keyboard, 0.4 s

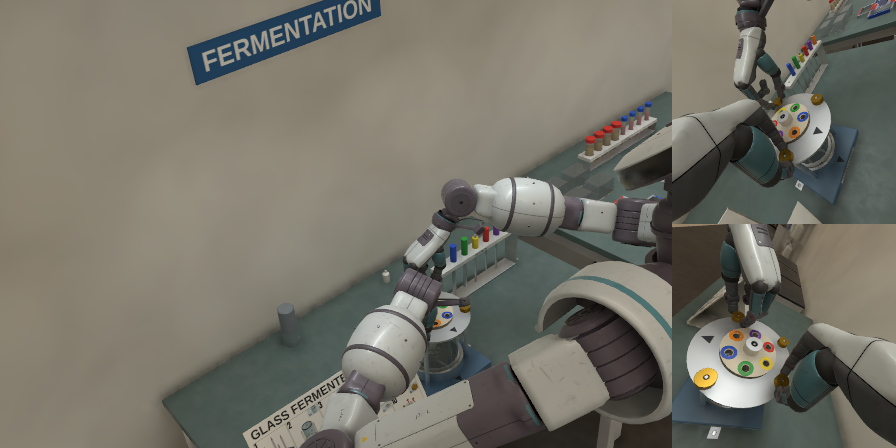R 94 1168 1420, 0 100 -1, -92 0 -38, 8, tips 20 38 152, 23 78 154, 9 54 91. L 71 1169 1253, -2 100 1, 2 1 -100, 7, tips 22 -39 153, 23 -79 154, 9 -54 89. Base. Camera 1378, -7 55 83, 99 12 0

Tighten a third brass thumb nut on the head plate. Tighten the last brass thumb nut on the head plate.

R> d1 e33 x8 thumb 1 4 -1 index 0 -3 -1 middle 0 0 -5 L> d1 w1 e33 x7 thumb 1 3 2 index 0 -3 2 middle 0 0 -5
